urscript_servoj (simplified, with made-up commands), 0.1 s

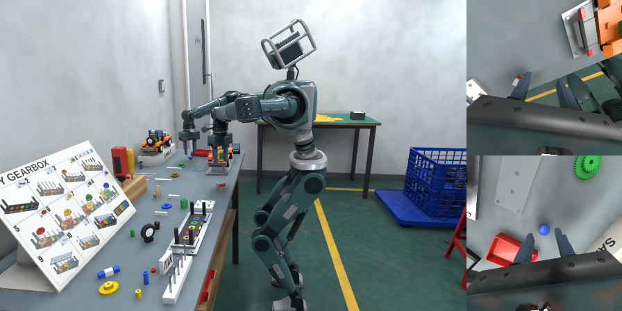R joints 87 16 -104 62 -86 76 97, 571 -99 846, 0 0 -100, 78 63 0, 42. L joints 101 65 -109 131 -93 79 28, 337 240 906, 0 -1 -100, -61 -79 1, 50. Torso joints 372. Base. Camera 119 1523 1298, 12 -95 -27, -99 -12 -1
right: servoj([1.5174, 0.2723, -1.8114, 1.0743, -1.4936, 1.3225, 1.6910])
right: rq_move(158)
left: servoj([1.7596, 1.1354, -1.9104, 2.2870, -1.6159, 1.3844, 0.4814])
left: rq_move(140)
set_torso([0.372])
set_base([0.000, 0.000, 0.0000])

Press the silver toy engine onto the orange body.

left: servoj([1.7280, 1.3022, -1.9411, 2.2763, -1.6739, 1.3723, 0.1235])
set_base([0.000, 0.000, -0.0001])
